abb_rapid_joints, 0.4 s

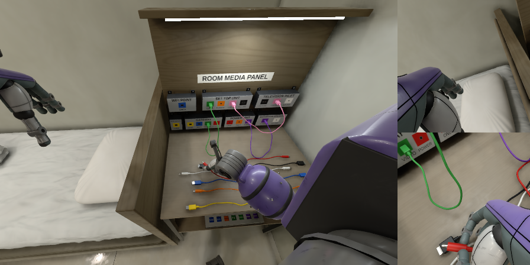R joints 6 28 -12 128 8 -85 120, 382 -204 841, 41 52 -75, 19 -85 -49, 1, tips 18 34 107, 22 55 109, 7 45 63, -10 43 55. L joints 98 45 -50 122 63 -107 61, 468 152 1187, 0 0 -100, -100 0 0, 96, tips 15 12 123, 21 -106 124, 4 -106 125, -13 -107 122. Torso joints 484. Base. Head -27 46. Camera 130 -36 1376, 62 -31 -72, -45 -89 0
T_ROB_R: MoveAbsJ [6.3,28.1,-12.3,127.9,8.0,-85.3,120.1], vmax, fine, tool0;
T_ROB_R: g_MoveTo 1.2;
T_ROB_R: Set_thumb [17.7,34.1,106.7];
T_ROB_R: Set_index [22.0,55.2,108.5];
T_ROB_R: Set_middle [6.7,45.5,62.7];
T_ROB_R: Set_ring [-9.9,43.1,55.1];
T_ROB_L: MoveAbsJ [97.9,45.0,-49.7,121.6,63.0,-107.4,60.6], vmax, fine, tool0;
T_ROB_L: g_MoveTo 96.0;
T_ROB_L: Set_thumb [15.1,12.0,123.1];
T_ROB_L: Set_index [21.1,-105.7,124.2];
T_ROB_L: Set_middle [4.0,-106.2,125.3];
T_ROB_L: Set_ring [-12.5,-106.9,121.5];
Set_torso [483.9];
Set_base [0.0,0.0,0.0];
Set_head [-26.8,45.8];

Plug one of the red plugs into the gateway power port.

T_ROB_R: MoveAbsJ [4.2,23.3,-3.9,128.3,9.9,-89.3,129.0], vmax, fine, tool0;
T_ROB_R: g_MoveTo 0.0;
T_ROB_R: Set_thumb [20.7,46.1,100.7];
T_ROB_R: Set_index [20.8,44.2,101.2];
T_ROB_R: Set_middle [6.8,45.5,62.8];
T_ROB_R: Set_ring [-9.9,43.6,55.3];
T_ROB_L: MoveAbsJ [97.9,45.0,-49.8,121.6,62.9,-107.3,60.5], vmax, fine, tool0;
Set_base [0.2,-0.1,0.0];
